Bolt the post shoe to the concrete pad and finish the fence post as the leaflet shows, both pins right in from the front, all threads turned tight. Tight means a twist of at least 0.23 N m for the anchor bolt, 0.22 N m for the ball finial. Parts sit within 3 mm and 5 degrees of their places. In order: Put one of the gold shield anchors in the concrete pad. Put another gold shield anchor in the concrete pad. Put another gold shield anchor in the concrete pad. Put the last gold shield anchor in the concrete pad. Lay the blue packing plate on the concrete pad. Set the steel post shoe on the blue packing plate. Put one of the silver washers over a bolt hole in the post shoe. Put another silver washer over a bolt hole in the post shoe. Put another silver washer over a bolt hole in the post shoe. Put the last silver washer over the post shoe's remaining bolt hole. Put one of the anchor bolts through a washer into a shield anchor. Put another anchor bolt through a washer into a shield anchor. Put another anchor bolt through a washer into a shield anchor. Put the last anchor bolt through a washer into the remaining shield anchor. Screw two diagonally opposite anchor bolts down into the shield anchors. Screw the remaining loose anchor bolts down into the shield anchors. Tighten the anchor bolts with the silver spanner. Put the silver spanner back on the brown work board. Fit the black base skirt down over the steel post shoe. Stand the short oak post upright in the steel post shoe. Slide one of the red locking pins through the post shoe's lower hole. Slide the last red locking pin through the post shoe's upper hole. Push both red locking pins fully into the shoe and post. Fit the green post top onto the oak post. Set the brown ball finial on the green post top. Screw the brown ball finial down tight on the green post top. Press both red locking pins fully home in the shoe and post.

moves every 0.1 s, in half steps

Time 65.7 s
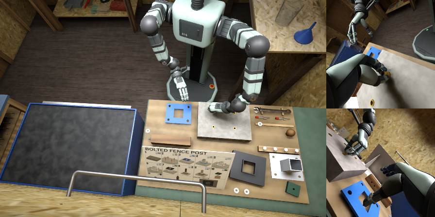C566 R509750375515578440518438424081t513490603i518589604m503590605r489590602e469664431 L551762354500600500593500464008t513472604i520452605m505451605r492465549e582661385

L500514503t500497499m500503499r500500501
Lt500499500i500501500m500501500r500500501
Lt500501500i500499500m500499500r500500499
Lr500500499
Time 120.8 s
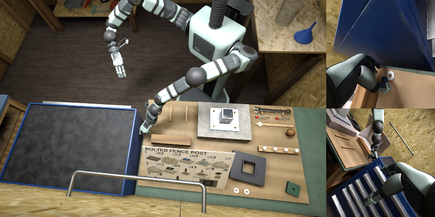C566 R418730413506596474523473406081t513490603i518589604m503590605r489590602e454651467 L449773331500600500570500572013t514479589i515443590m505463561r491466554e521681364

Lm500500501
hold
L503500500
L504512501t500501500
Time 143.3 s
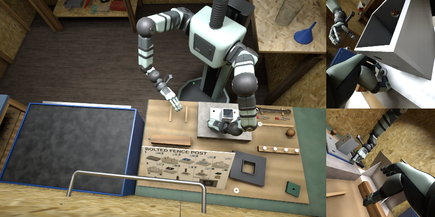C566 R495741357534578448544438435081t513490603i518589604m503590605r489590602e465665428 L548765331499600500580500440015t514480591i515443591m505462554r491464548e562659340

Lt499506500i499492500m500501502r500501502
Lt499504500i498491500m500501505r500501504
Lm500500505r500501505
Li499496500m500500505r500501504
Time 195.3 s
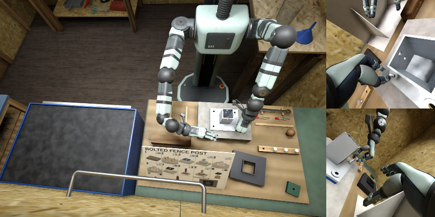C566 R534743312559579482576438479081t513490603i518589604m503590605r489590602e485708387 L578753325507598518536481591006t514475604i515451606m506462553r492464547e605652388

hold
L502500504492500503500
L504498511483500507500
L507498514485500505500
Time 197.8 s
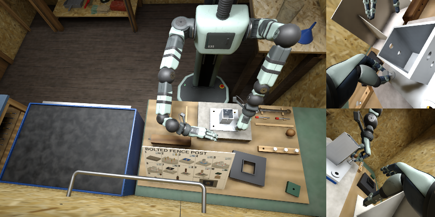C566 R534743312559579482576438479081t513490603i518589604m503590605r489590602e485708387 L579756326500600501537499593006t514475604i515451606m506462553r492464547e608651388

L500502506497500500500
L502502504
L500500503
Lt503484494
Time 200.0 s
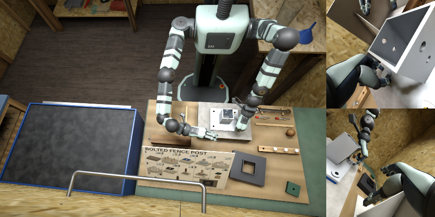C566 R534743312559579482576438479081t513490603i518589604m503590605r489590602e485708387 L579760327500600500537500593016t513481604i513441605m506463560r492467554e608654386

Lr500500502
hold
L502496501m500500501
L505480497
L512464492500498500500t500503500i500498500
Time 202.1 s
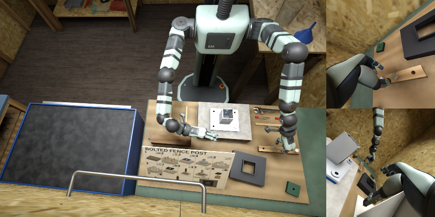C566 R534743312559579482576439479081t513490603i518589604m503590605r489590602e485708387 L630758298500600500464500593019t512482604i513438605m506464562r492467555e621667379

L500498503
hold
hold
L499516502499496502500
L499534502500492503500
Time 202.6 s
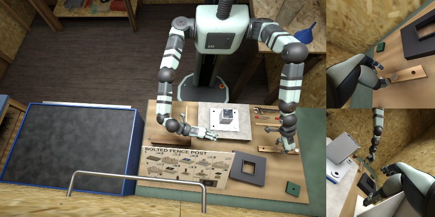C566 R534743312559579482576439479081t513490603i518589604m503590605r489590602e485708387 L630760298500600500463500593019t512482604i513438605m506464562r492467555e621668378

L499538502
L499534502500496500500
L499528504
L499524504
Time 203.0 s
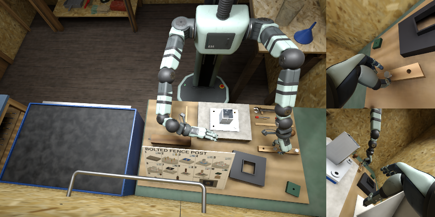C566 R534743312559579482576439479081t513490603i518589604m503590605r489590602e485708387 L630767297499600500460499592019t512482604i513438605m506464562r492467555e620673376

L500514503
hold
hold
Lt501499500i500501500
Lt501496500i500505500
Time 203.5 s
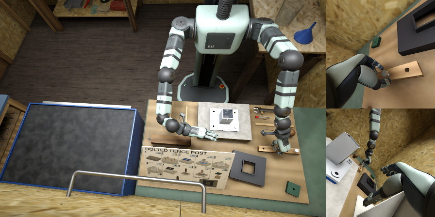C566 R534743312559579482576439479081t513490603i518589604m503590605r489590602e485708387 L630770297499600500460500592018t513482604i513439605m506464562r492467555e620675375

Lt500496500
Li500505500
Lt500497500i500505500
Li500505500
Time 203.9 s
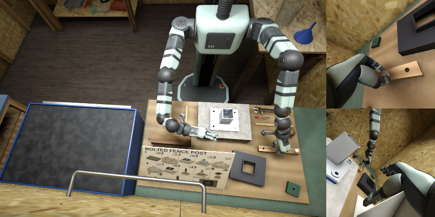C566 R534743312559579482576439479081t513490603i518589604m503590605r489590602e485708387 L630770297499600500460500592011t513478604i513445605m506464562r492467555e620675375

Lt500497500i500505500
Lt499497500i500505500
Lt500497500i501505500
Lt500499500i500503499
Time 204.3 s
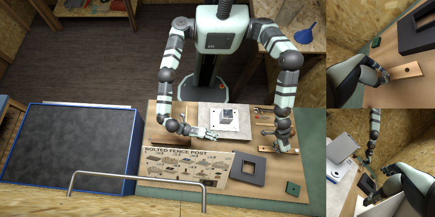C566 R534743312559579482576439479081t513490603i518589604m503590605r489590602e485708387 L630770297499600500460500592007t513476604i513449606m506464562r492467555e620675375

Lt501493498i501509497m500500498r500499499
Lt501487496i502514494m500500497r500500497
Lt502485495i503514494
Lt502485495i503515494m500500497r500500498
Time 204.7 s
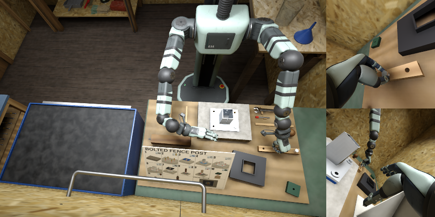C566 R534743312559579482576439479081t513490603i518589604m503590605r489590602e485708387 L630770297499600500460500592005t513475604i513451605m506464560r492466553e620675375

Lr500500498
Lm500500497r500500498
Lr500500498
L499494502
R490500515500506500500 L499480502t502486496m500500497r500500498
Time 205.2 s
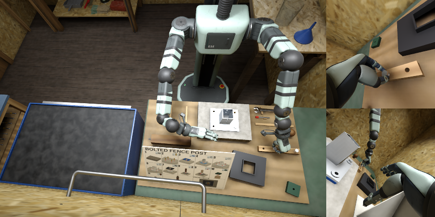C566 R534743312559579482576439479081t513490603i518589604m503590605r489590602e485708387 L630770297499600500460500592005t513474604i515450605m506464556r492466550e620675375

R473502525500514500500 L500462503
R450504536500520500500 L499450504
R432508545500528500500e456408520 L498444506m500499499r500499499
R428512546500532500500 L485448508500504500500
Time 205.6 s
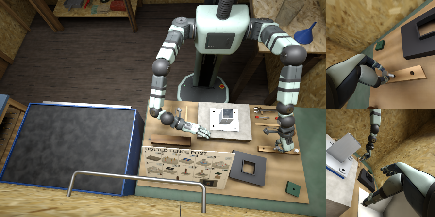C566 R525744317555579473572438468081t513490603i518589604m503590605r489590602e478689389 L630760298499600500460500592005t513475604i515451605m506463554r492466549e620668378

R434512546500530500500 L470456511502508501500
R447510536501524498500 L446468520504514501500m500499499r500499499
R465506525501516498500 L425480528506520500500
R483504514500508500500 L413486530506524500500
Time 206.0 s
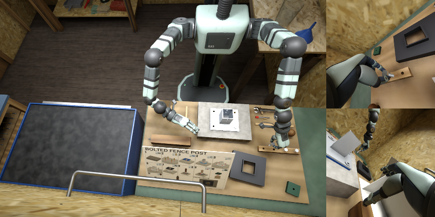C566 R513747325550578463564438455081t513490603i518589604m503590605r489590602e472679395 L618753302499600502470497595006t513475604i515451605m506462553r492465548e616661382

L406488532506526500500
L407486534507526501500t503485495r500499499
L407486534507526501500
L407486534506524500500
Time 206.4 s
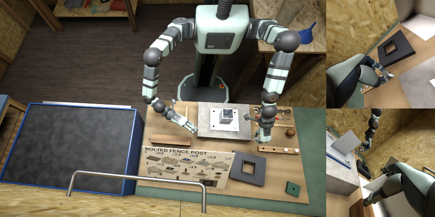C566 R512747325550578462564438454081t513490603i518589604m503590605r489590602e471679395 L598750309500600507489493599006t514475604i515451605m506462552r492464547e608656385

L406486535507526501500
R500498503 L407486534507526501500
L407484534506524500500
L406486535507526501500
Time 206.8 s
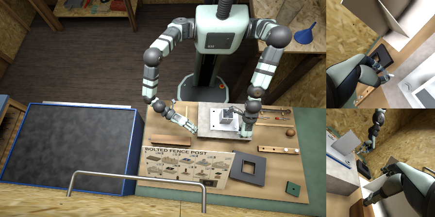C566 R512747325550578463564438454081t513490603i518589604m503590605r489590602e471679395 L577747317502599512508488599006t514475604i515450605m506462552r492464546e600653389

L407486534507526501500
L412486532506524500500
L412486532506524500500
L423490528506520502500
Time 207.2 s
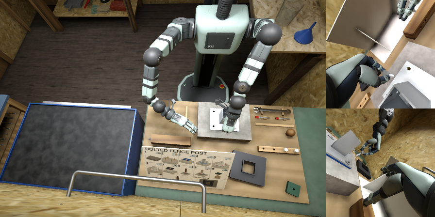C566 R512747325550578463564438454081t513490603i518589604m503590605r489590602e471679395 L556745324506599516527483595006t514475604i515450605m506462552r492464546e591652392

L438496526504518501500
L466508518503512500500
L487522512502506501500
L503528508
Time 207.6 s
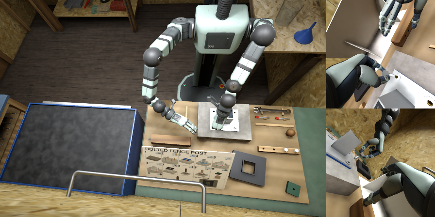C566 R512747325550578463564438454081t513490603i518589604m503590605r489590602e471679395 L547747328507598518536481591006t514475604i515450605m506462552r492464546e587654392

L508528507
L506516505
hold
L503498503
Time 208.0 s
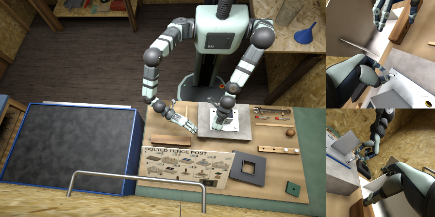C566 R512747325550578463564438454081t513490603i518589604m503590605r489590602e471679395 L548751329507598518536481591006t514475604i515450605m506462552r492464546e587656391

hold
hold
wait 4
R503498500 L504498501
R504498498
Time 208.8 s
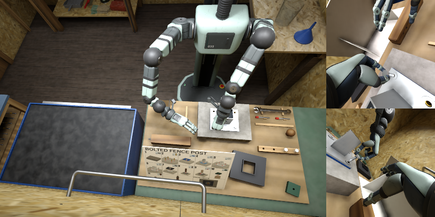C566 R512747325550578463564438454081t513490603i518589604m503590605r489590602e471679395 L548751329506598518536481591006t514475604i515450605m506462552r492464546e587656391

hold
hold
hold
L502502501
L501508498
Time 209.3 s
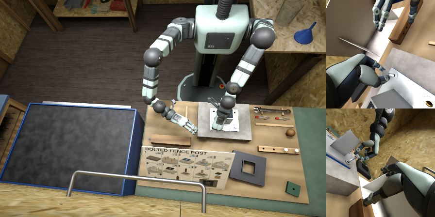C566 R512747325550578463564438454081t513490603i518589604m503590605r489590602e472679395 L548751329506598518536481591006t514475604i515450605m506462552r492464546e587656391

L503508500
L502506501t503485495
L502504501
L501502498
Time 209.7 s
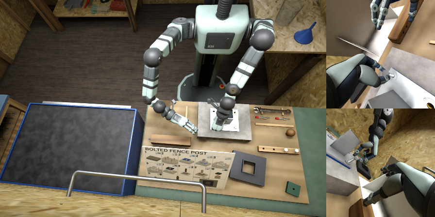C566 R512747325550578463564438454081t513490603i518589604m503590605r489590602e472679395 L548753328506598518536481591006t515475604i515450605m506462552r492464546e587657390

hold
L500498500497500500500
L503498505490500502500
L506498511485500505500
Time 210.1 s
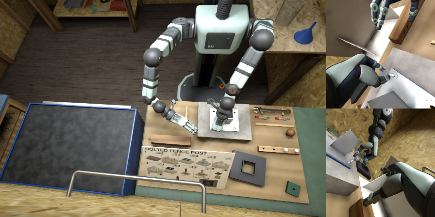C566 R512747325550578463564438454081t513490603i518589604m503590605r489590602e472679395 L548753328506599515536484592006t516475604i515450605m506462552r492464546e587657390

L508498512486500507500
L508498509492500503500
L506502505
L503506503
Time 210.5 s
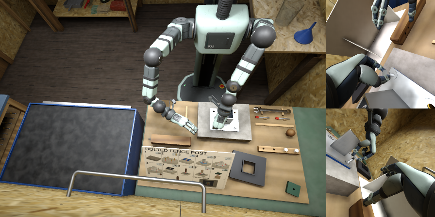C566 R512747325550578463564438454081t513490603i518589604m503590605r489590602e472679395 L549753329503600508536492593006t516475604i515450605m506462552r492464546e588655391

hold
hold
hold
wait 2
L502502501503500500500
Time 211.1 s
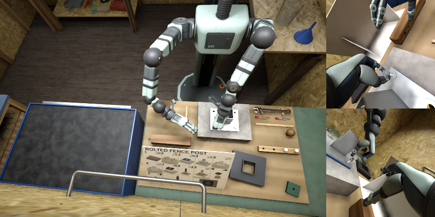C566 R512747325550578463564438454081t513490603i518589604m503590605r489590602e472679395 L549754329503600508536491593006t516475604i515450605m506462552r492464546e587655391

L502506501t500485496i501514495
L503506503
L503502503500500500500
L502500501e508508491
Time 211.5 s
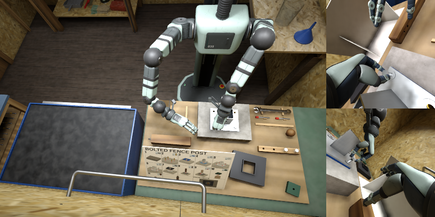C566 R512747325550578463564438454081t513490603i518589604m503590605r489590602e472679395 L549755329504599510536490593005t515474604i513450605m506462552r492464546e587656390

L500500500e510510488
Le510510488
hold
L503498503495500503500
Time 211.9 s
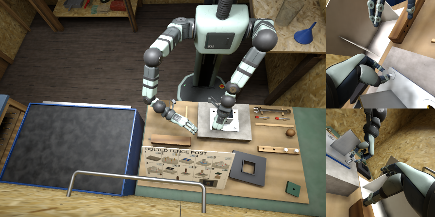C566 R512747325550578463564438454081t513490603i518589604m503590605r489590602e472679395 L549756329504599510536490593005t515474604i513450606m506462552r492464546e590657389

L503498505489500504500t500486495i503516494
L505500507486500504500
L505500510488500505500
L503502508
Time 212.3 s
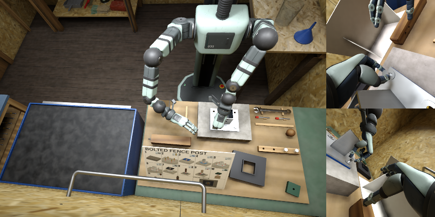C566 R512747325550578463564438454081t513490603i518589604m503590605r489590602e472679395 L549756330500600501537499593005t515474604i514450606m506462552r492464546e590655390

L502502504
L503502503
hold
hold
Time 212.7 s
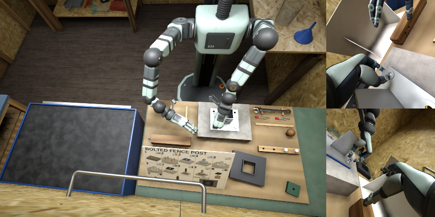C566 R512747325550578463564438454081t513490603i518589604m503590605r489590602e472679395 L549756330500600501537500593005t515474604i514450606m506462552r492464546e590656390

hold
hold
L502506501
L502512501t499486495
L502516501
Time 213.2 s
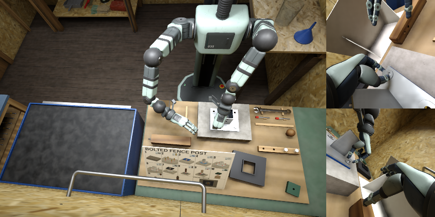C566 R512747325550578463564438454081t513490603i518589604m503590605r489590602e472679395 L549758330500600501537500593005t514474604i514450606m506462552r492464546e590657389

L503514503t500489497i501512496
L503508503t501496499i500504499
Lt501500500i500499500
Lt501500500
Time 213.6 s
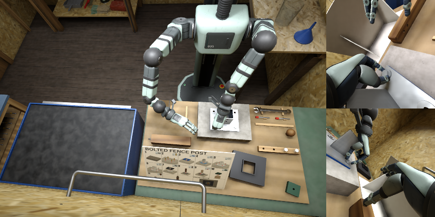C566 R512747325550578463564438454081t513490603i518589604m503590605r489590602e472679395 L549760330500600500537500593008t514476604i514449606m506462552r492464546e589658388

Lt501500500i500499500
Lt501501500i500499500
Lt501503500i500497500
Lt500506500i500493500m500501503r500501502
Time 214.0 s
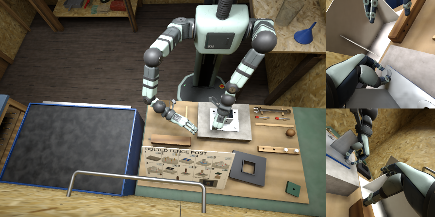C566 R512747325550578463564438454081t513490603i518589604m503590605r489590602e472679395 L549760330500600501537500593011t515478604i514446606m506462552r492464547e589658388

Lt499505500i499494500m500501505r500502505
Lt498502500m500500505r500502506
Lt499499500m500500505r500502505
Lt499499500m499500505r500501504
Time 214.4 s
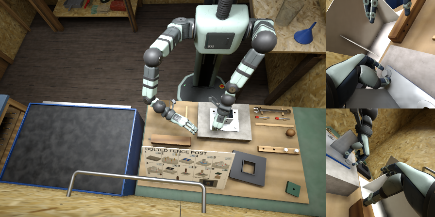C566 R512747325550578463564438454081t513490603i518589604m503590605r489590602e472679395 L549760330500600501537500593016t513481604i513441606m506463559r492466553e589658388

Lm499501504
Lm500500502
Lm500500501
L500496503r500500501
L496480499
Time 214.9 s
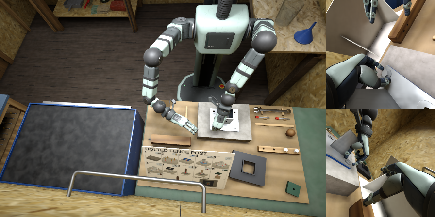C566 R512747325550578463564438454081t513490603i518589604m503590605r489590602e472679395 L549760330500600501537500593016t513480604i513441606m505463562r492467555e589658388

L497462492t500501500i500499499
L510462477499494502500t500503500i500498499
L530474460499488502500
L553486442500484500500
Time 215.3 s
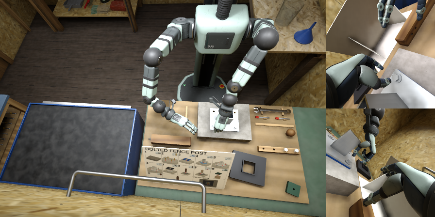C566 R512747325550578462564438454081t513490603i518589604m503590605r489590602e472679395 L551753324499600500532500595019t513482604i513439605m505463562r492467556e591656389

L566496430500480500500
L573500428500478500500
L577500432500478500500
L582498439498478499500
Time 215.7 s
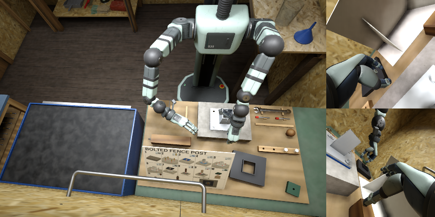C566 R512747325550578463564438454081t513490603i518589604m503590605r489590602e472679395 L566753308499600501517500599019t513483604i513439605m505463562r492467556e597661384

L588496447498476499500
L595498455499474502500
L598498463499474502500
L598498469498476499500
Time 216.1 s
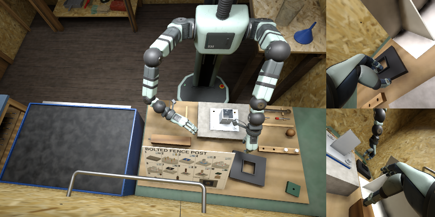C566 R512747325550578463564438454081t513490603i518589604m503590605r489590602e472679395 L583753298499600500500500600019t513483604i513439605m505463562r492467556e604665380

L601498471498476499500
L601500479500474500500
L604502487500474500500
L603504497500476500500
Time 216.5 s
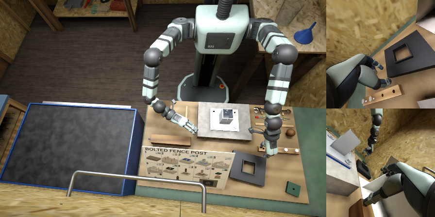C566 R512747325550578463564438454081t513490603i518589604m503590605r489590602e472679395 L609753291500600500478500598019t513483604i513439605m505463562r492467556e613668378

L601502508500478500500
L602504517500478500500
L601506521498478499500
L592506522498480499500
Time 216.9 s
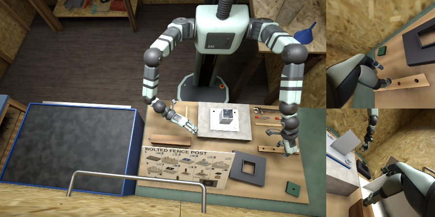C566 R513747325550578463564438454081t513490603i518589604m503590605r489590602e472679395 L631754293500600500462500593019t513483604i513439605m505463562r492467556e622668378

L580506521500482500500
L552514513500488500500
L525520508
L509514505
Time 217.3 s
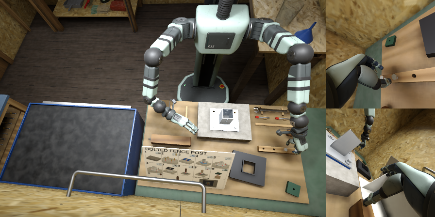C566 R513747325550578463564438454081t513490603i518589604m503590605r489590602e472679395 L643758296500600500454500589019t513483604i513439605m505463562r492467556e628670378

L500504503500500500500
hold
hold
L500498503
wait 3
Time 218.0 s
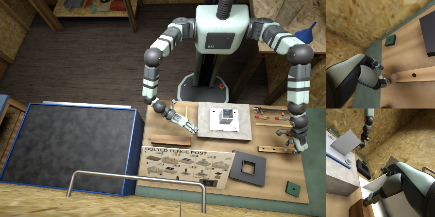C566 R513747325550578463564438454081t513490603i518589604m503590605r489590602e472679395 L644758296500600500454500589019t513483604i513439605m505463562r492467556e628670378

hold
L499498504
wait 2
L499498502
hold
L500502503
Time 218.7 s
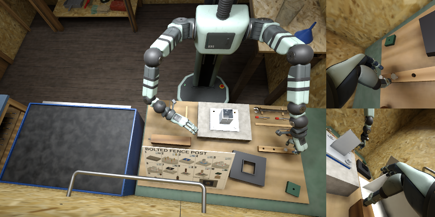C566 R513747325550578463564438454081t513490603i518589604m503590605r489590602e472679395 L643758296500600500454500589019t513483604i513439605m505463562r492467556e628670378

L500516503500504500500
L500532503500510500500
L503538503500510500500
L502534501499506502500
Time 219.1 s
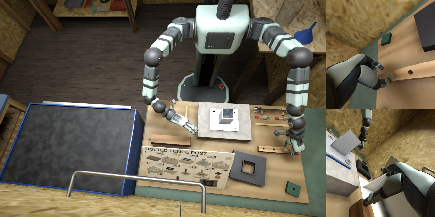C566 R513747325550578463564438454081t513490603i518589604m503590605r489590602e472679395 L643764296500600500459500591019t513483604i513439605m505463562r492467556e629674377

L500530503
L499526502
L499514502
hold
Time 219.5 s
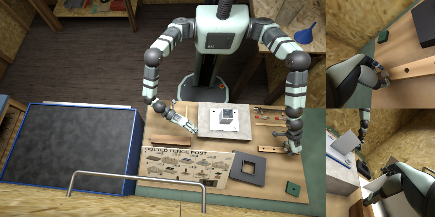C566 R513747325550578463564438454081t513490603i518589604m503590605r489590602e472679395 L643770296499600500459500591019t513483604i513439605m505463562r492467556e629678376

hold
Lt500498500
Lt500494500i500503500
hold
Lt500495500i500503500
Lt500496500i500503500
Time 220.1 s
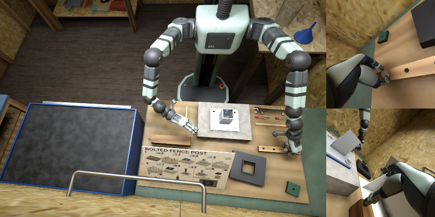C566 R513747325550578463564438454081t513490603i518589604m503590605r489590602e472679395 L643770296499600500459500591013t513478604i513441605m505463562r492467556e629678376

Lt500496500i500503500
Lt500496500i500503500
Lt500496500i500503500
Lt500498500i500503500
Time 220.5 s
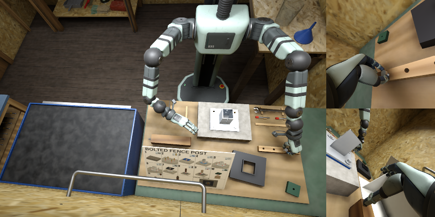C566 R513747325550578463564438454081t513490603i518589604m503590605r489590602e472679395 L643770296499600500459500591008t513474605i513444605m505463562r492467556e629678376

Lt500501500i500503500
Li500504500
Lt500495498i500502499
Lt501487497i501507498m500500498r500500498
